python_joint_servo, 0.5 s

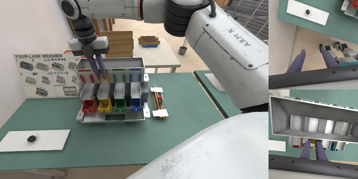R joints 110 8 -109 59 115 -91 73, 551 -74 1054, -3 -6 -100, -43 -90 7, 17. L joints 128 78 -103 125 111 -105 49, 320 335 1091, 0 0 -100, 1 -100 0, 61. Torso joints 392. Base. Head -27 46. Camera 141 -37 1362, 61 -32 -72, -46 -89 0
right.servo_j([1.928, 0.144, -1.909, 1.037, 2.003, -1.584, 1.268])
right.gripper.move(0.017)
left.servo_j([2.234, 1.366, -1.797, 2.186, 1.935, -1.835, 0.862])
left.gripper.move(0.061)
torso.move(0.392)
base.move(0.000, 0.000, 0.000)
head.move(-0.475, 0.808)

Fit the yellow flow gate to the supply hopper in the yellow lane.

right.gripper.move(0.028)
